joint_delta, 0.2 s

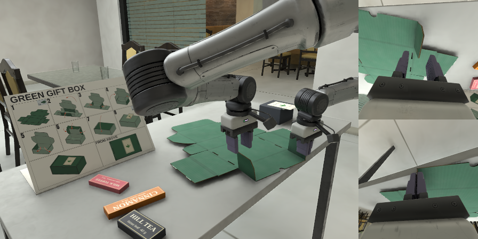R joints 48 24 -92 110 42 -90 85, 345 -46 37, 8 -7 -99, -7 99 -8, 2. L joints 55 53 -88 122 59 -76 75, 371 207 105, 0 -7 -100, -5 100 -7, 42. Torso joints 415. Base. Camera -226 707 458, 84 -43 -33, -46 -89 -3

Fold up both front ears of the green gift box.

R499501498502495500502501 L470489492486465520521500 B500500500
